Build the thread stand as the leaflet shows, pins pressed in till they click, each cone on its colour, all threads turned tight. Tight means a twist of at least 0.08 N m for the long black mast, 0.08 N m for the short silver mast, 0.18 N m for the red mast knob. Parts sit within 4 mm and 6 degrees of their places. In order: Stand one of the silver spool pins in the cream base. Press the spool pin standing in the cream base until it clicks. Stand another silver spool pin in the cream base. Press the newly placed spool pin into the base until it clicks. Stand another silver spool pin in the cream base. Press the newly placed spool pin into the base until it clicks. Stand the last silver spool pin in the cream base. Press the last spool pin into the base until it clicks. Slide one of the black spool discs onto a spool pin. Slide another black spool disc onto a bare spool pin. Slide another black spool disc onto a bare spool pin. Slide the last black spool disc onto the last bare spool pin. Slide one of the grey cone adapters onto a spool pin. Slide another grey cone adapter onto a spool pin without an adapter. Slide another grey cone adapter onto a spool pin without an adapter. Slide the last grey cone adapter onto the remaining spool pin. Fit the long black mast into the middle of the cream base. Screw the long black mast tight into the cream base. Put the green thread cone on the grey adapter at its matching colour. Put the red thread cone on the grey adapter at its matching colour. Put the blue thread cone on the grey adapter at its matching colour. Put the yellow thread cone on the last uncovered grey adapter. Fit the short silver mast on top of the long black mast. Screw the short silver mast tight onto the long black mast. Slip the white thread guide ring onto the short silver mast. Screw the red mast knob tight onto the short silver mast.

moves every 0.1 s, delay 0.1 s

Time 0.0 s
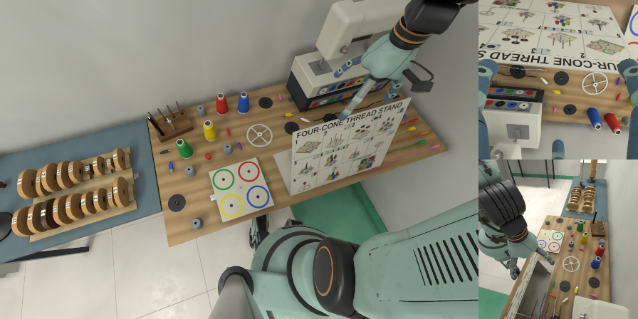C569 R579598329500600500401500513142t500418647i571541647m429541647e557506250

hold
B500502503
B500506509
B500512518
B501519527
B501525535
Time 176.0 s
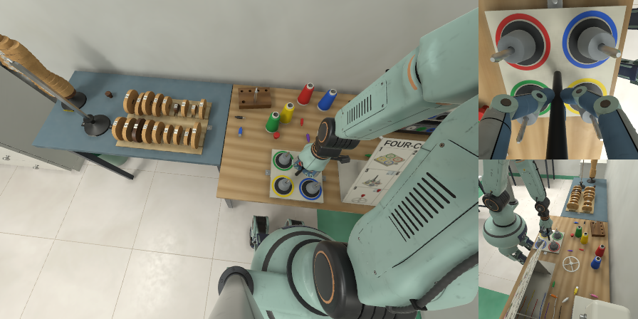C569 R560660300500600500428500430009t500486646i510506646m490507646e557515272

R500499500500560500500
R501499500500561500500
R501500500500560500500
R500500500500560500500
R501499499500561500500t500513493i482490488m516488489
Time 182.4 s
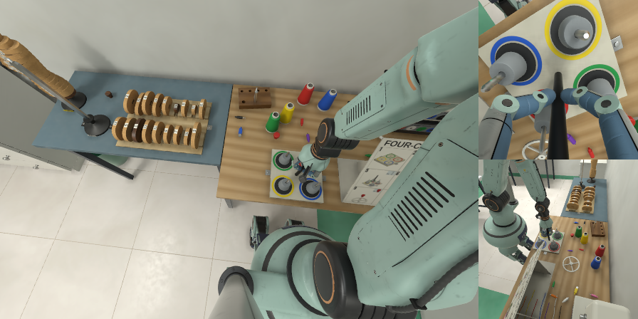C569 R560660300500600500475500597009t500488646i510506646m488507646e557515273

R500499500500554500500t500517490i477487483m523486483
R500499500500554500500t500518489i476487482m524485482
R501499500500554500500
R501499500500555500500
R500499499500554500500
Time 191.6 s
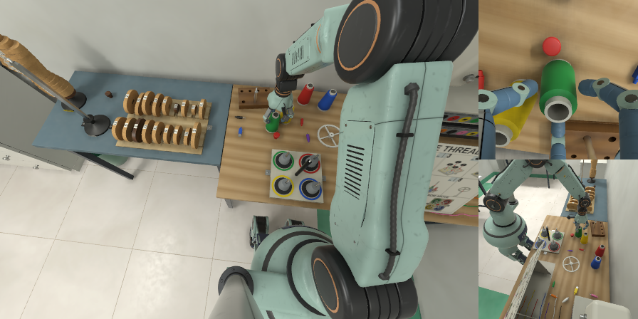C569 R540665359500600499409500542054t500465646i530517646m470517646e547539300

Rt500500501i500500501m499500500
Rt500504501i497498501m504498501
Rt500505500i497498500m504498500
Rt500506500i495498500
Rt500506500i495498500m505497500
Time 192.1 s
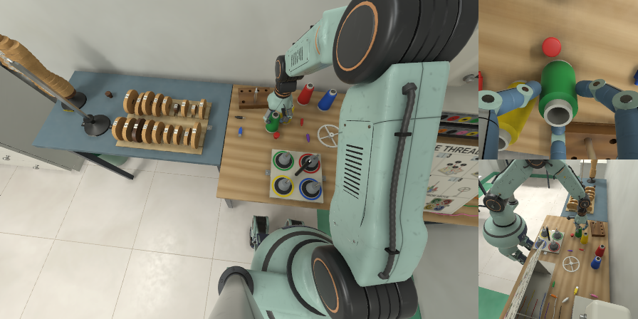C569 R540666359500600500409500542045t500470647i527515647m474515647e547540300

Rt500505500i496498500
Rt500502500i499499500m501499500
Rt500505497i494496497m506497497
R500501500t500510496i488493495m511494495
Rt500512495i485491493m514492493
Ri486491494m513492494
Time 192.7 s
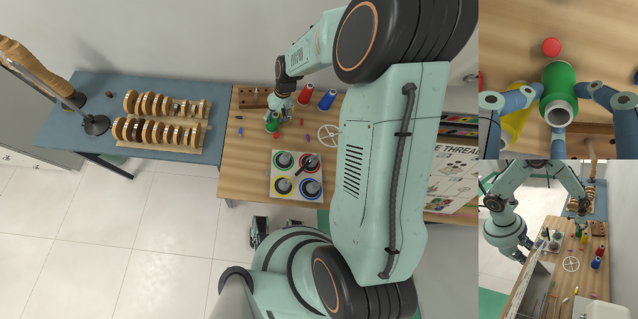C569 R540666359500600500409500542039t500473646i524514646m477514646e547540300

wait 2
R500488500
R500475500
R500462498
R501454494
R505458480
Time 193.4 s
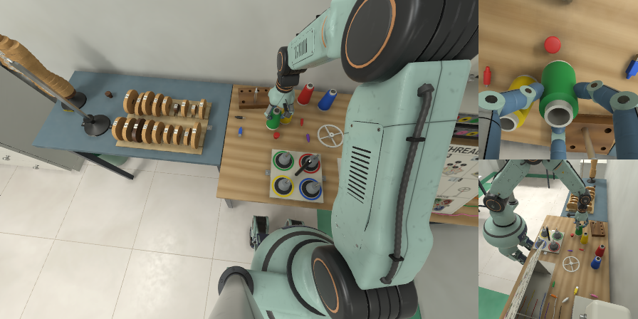C569 R540654358500600500409500542039t500473646i524514646m477514646e548531293

R508468464500499501500
R509472455
R510473454
R510475454
R510477454
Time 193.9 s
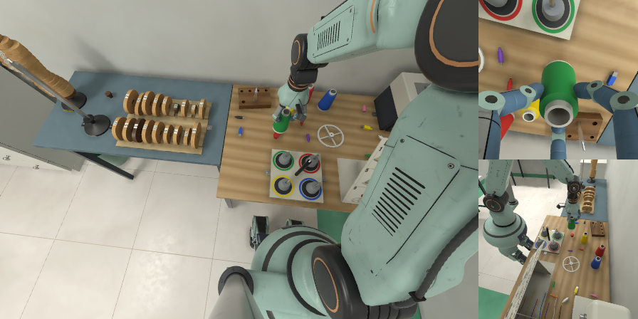C569 R544638341499600501409499541039t500473646i524514646m477514646e550517276

R509484455499499499500
R508494459
R507502468
R505505478
R502504489
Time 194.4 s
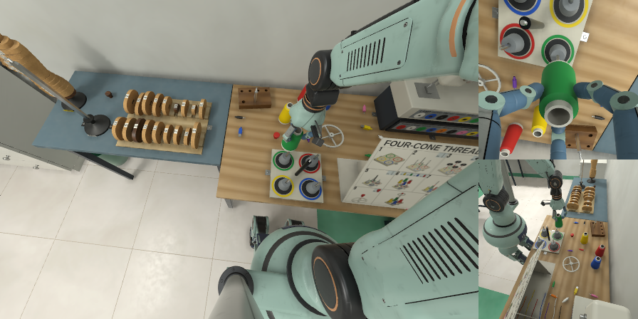C569 R548632318500600501408500540039t500473646i524514646m477514646e553508257

hold
hold
hold
R501504500
R501509499
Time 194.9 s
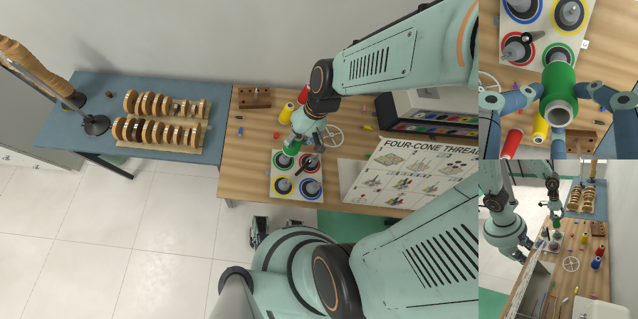C569 R548633315500600500408500540039t500473646i524514646m477514646e553507256

R501513499
R500516500
R500522500
R500527500
R500532500
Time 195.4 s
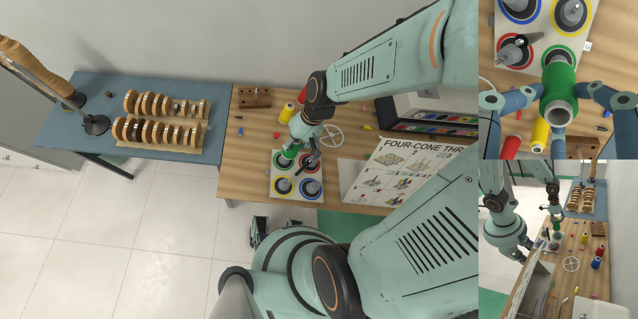C569 R549642315500600500408500540039t500473646i524514646m477514646e552511265

R500535500
R500531500
R499525500
R499518500
R500511500
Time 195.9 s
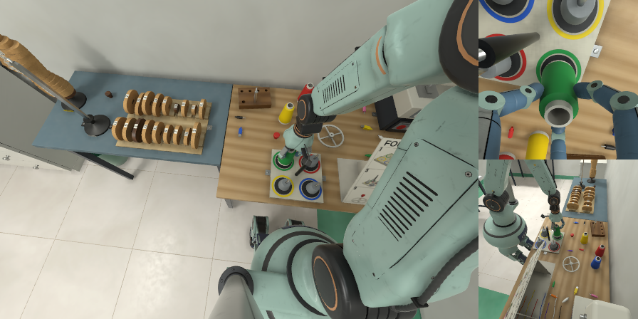C569 R548659315500600500408500540039t500473646i524514646m477514646e552518278

hold
R500501500
hold
hold
R500500500
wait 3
Rt500509497i489492496m511494496
Rt500504499i495497499m505497499
Rt500499500i501500500m499500500
Rt500497500i502501500m498501500
Rt500496500i504502500m496502500
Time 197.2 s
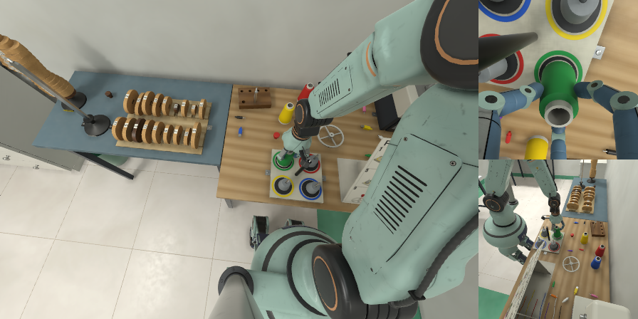C569 R549660315500600500408500540042t500471647i525515647m476514647e552519279

Rt500494500i505503500m495503500
Ri503502500
hold
hold
hold
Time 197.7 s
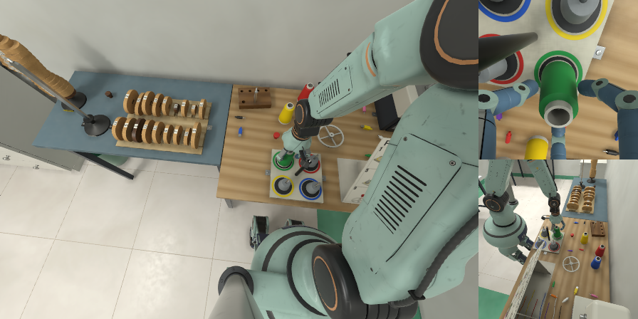C569 R549660315500600500408500540053t500465647i530517647m470517646e552519279

R500487500
R500473500t500496500i504502500m496502500
R501458500500501500500
R502453505500503500500t500497500
R508467521499509501500
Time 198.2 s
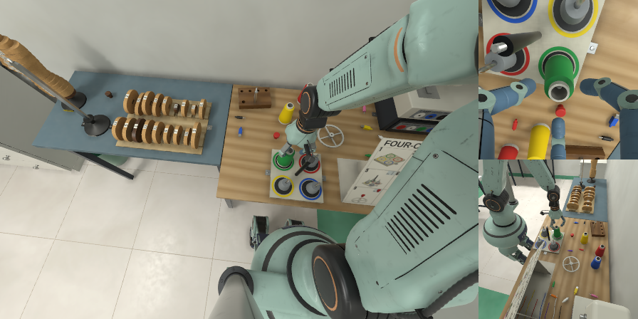C569 R549647316500600500409500541060t500462647i533519647m467519647e552513270

R515486538499515500500
R520500549499519500500
R521506552500520500500
R521509552500520500500
R521509552501520499500
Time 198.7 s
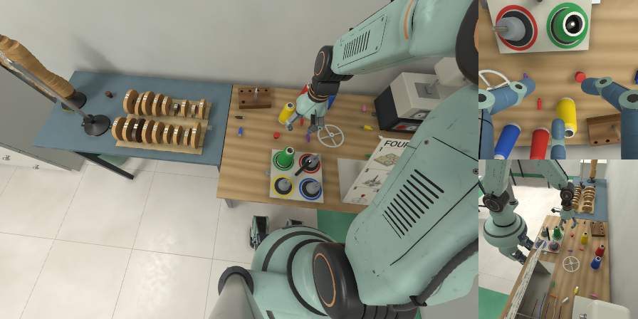C569 R558642338499600499425500567061t500461647i533519647m466519647e555517275

R522509553501520499500
R521509553501519500500
R521509552501519500500
R521509552501520499500
R521509552501520499500
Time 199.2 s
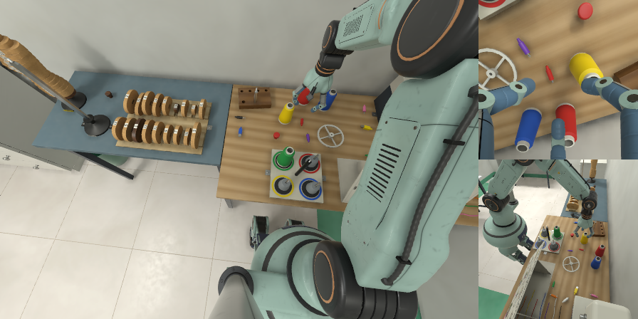C569 R570647366499600499454501589061t500461647i533519647m466519647e560532294

R521509552501518500500
R520509550501513500500
R519508547501508500500
R514506537
R510504526
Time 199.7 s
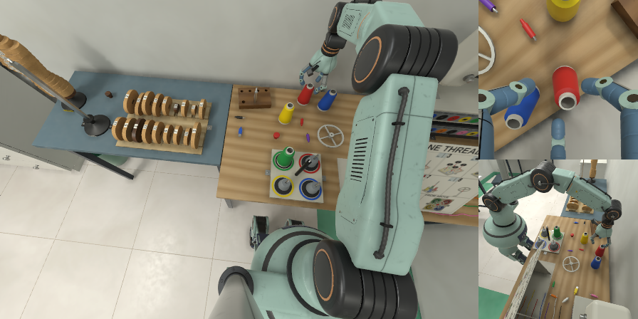C569 R581651391499600499478501597061t500461647i533519647m466519647e566558310

R505502513
hold
hold
hold
R500508501
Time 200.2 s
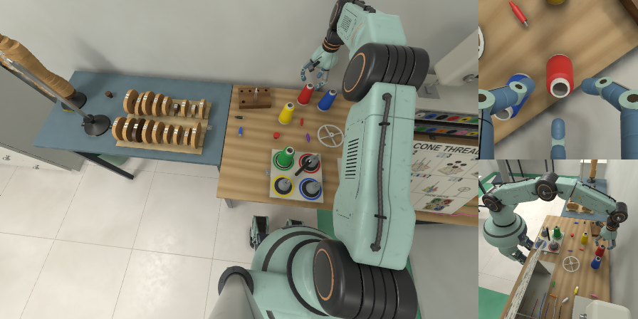C569 R583652396499600500478500597061t500461647i533519647m466519647e568568314

R499517502
R499525502
R500526501t500504500i496498500m504498500
R500523500t500504499i495497499m505497499
R500517500t500503500i497498500m503498500
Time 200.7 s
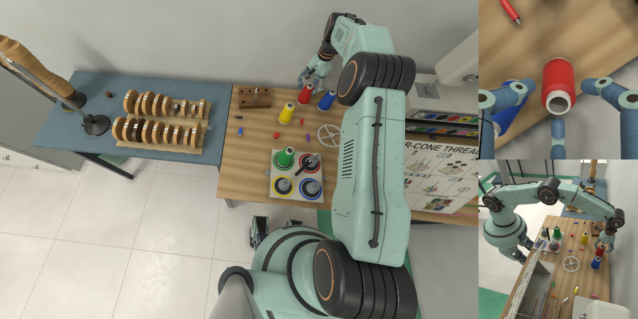C569 R583662397500600500477500597058t500463647i532519647m468518647e568573315

R500509499t500504499i495497499m505497499
Rt500499500i500500501m500500501
Rt500500501i501500500
Rt500504501i497498501m503498501
Rt500504500m505497500
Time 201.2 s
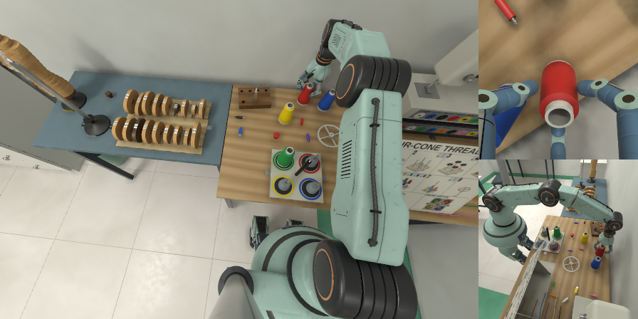C569 R583666397500600500477500597052t500465647i529517647m471517647e568575316

Rt500506500i496498500
Rt500506500i495497500m505497500
Ri499499500m501500500
Rt500503499i495497498m505497498
Rt500506497i489494496m510494496
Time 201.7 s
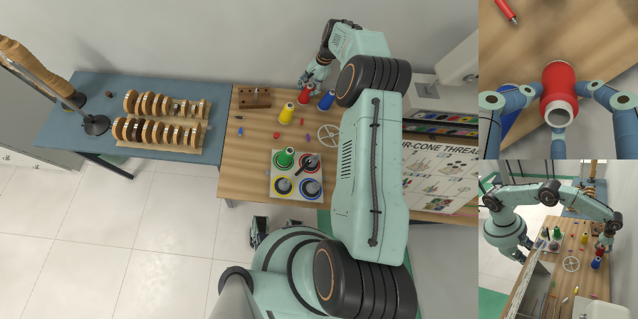C569 R583666397500600500477500597043t500472647i526515648m475515647e568575316

Rt500510495i484491493m515490493
hold
Rm514492494
hold
hold
R499488497
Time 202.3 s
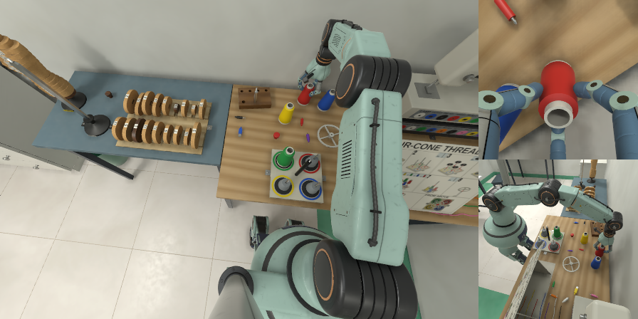C569 R583666397500600500477500597040t500472646i525514647m476514646e568575316

R499476491
R498471476
R498472460500499500500
R497474450500496500500
R496479447499493500500
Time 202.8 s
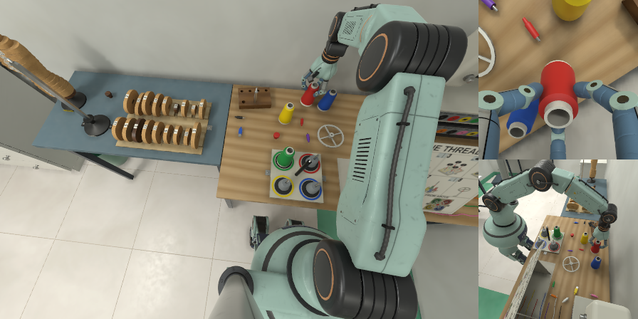C569 R582654384500600501476499597040t500472646i525514647m476514646e567556309

R496481446499491500500
R497482446499490500500
R497482447499490500500
R496482447499490500500
R496482446499490500500
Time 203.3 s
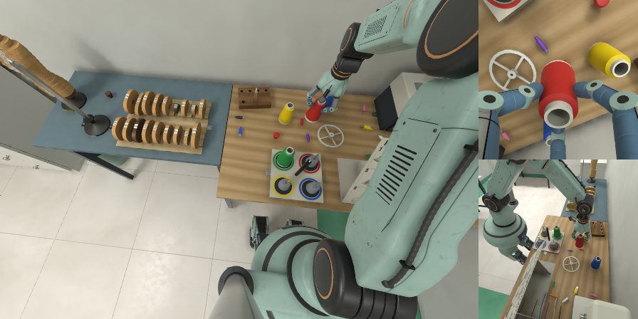C569 R579643353500600501458499591040t500472646i525514647m476514646e564525286

R496483447499490500500
R497484446498489500500
R497485447498490500500
R496488449499491500500
R496491453499491500500
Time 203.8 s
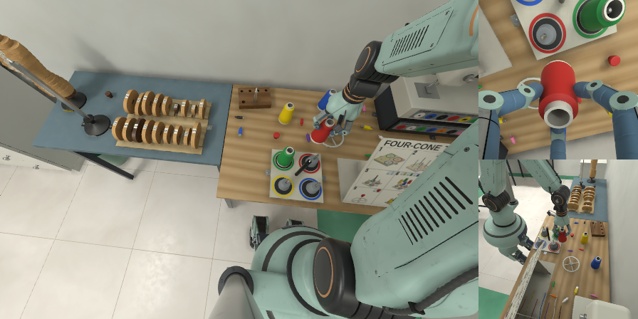C569 R577635327500600501444500583040t500472646i525514647m476514646e561513268

R498494463499493500500
R499497475499496500500
R499499488
hold
R500500500i485493494
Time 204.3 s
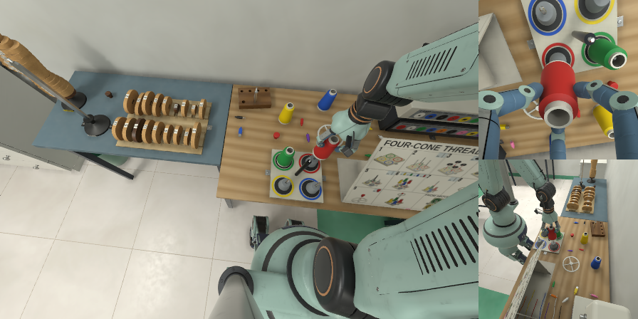C569 R576633312500600500437500578040t500472646i525514647m476514646e558507255

hold
hold
R500504501
R500509502
R500513501
R500516500
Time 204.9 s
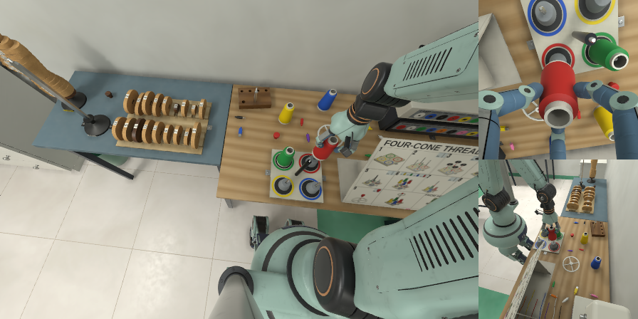C569 R576635312500600500437500578040t500472646i524514647m476514646e559508257

R500522500
R500527500
R500532500
R500534500
R500531500
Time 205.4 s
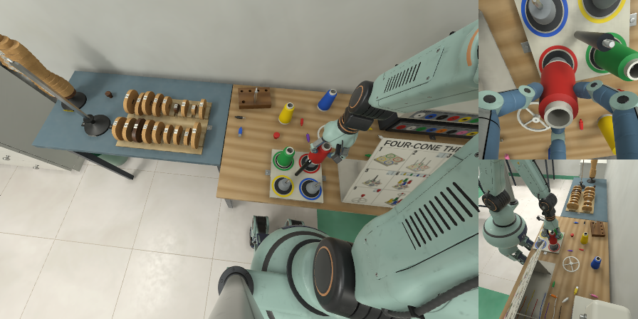C569 R576648312500600500437500578040t500472646i524514647m476514646e561513267

R500526500
R500518500
R500511499
R500504499
R500501500
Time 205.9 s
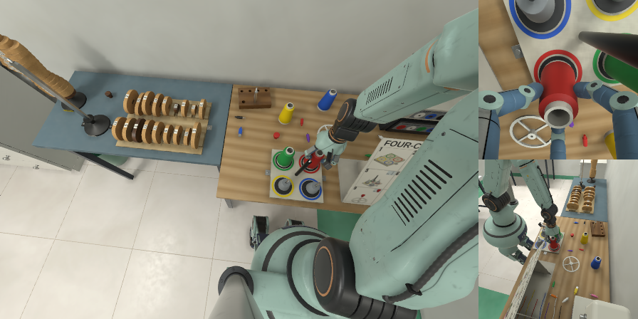C569 R576661312500600500437500578040t500472646i524514646m476513646e564519278

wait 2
Rt500508498i489495496m511494496
Rt500503499i496498499m504498499
Rt500499500i501500500m499501500
Rt500497500i503502500m497502500
Rt500495500i504502500m496502500
Ri503502500
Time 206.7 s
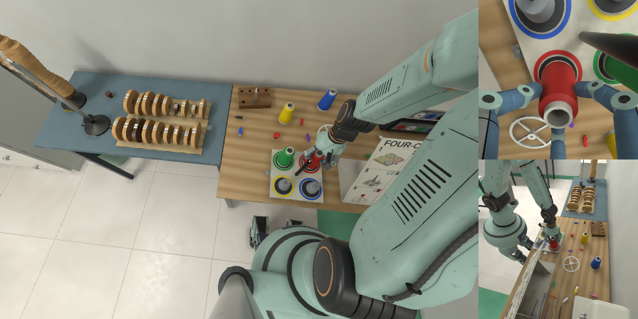C569 R576661312500600500437500578044t500470646i526515647m474515647e564519278

Rt500498500m497502500
Rt500499500i501501500
Ri501501500
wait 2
R500486500
R500470500t500496500i504502500m496502500
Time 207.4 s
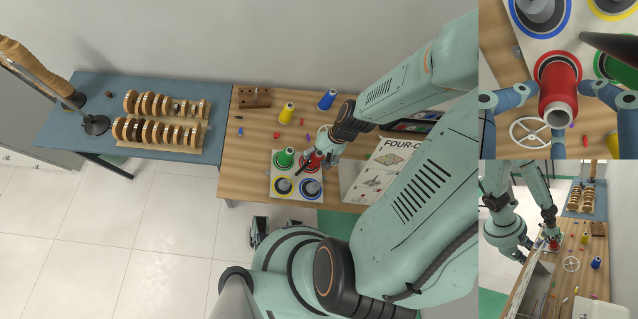C569 R576661312500600500437500578053t500466646i530517647m470517647e564519278

R500454500
R502450504m497502500
R509467522
R516490542t500499500
R521505554499499501500
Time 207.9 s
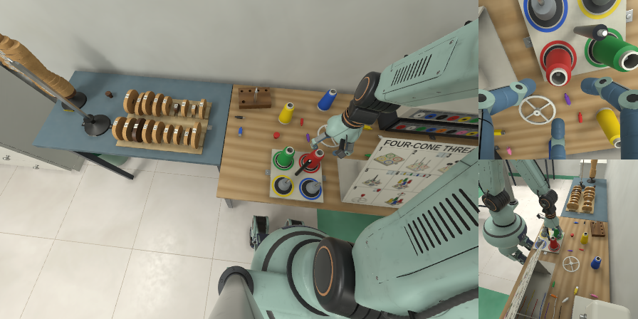C569 R577641317501600500437500578061t500462646i533519647m467519647e561511264

R522509556
R522510555
R521510555
R522510556
R522511555
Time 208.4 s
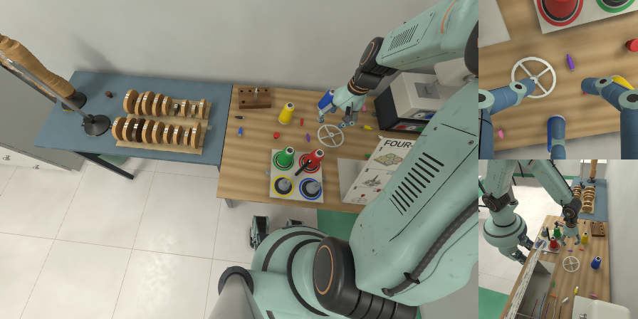C569 R589644345499600499436500577061t500461646i534519647m467519647e568525284

R522511555
R522510556
R521510555
R520510551
R515508539
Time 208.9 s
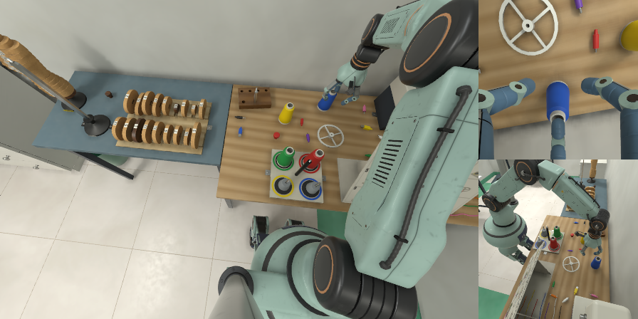C569 R601649375499600499436501577061t500461646i534519647m467519647e576548302

R511505528
R505502514
hold
hold
R500500500
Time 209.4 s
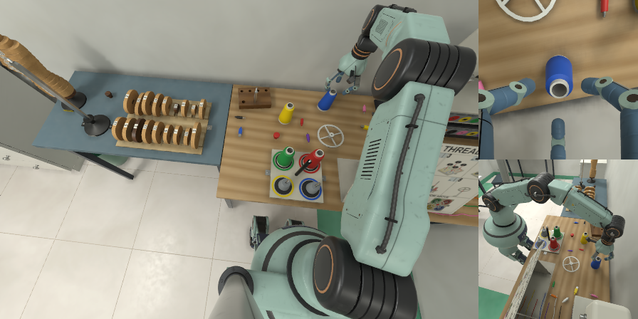C569 R607652387500600499436500577061t500461646i534519647m467519647e579563309

R500502501
R500509502
R499517502
R499524501
R499527501t500504500i496498500m503498500
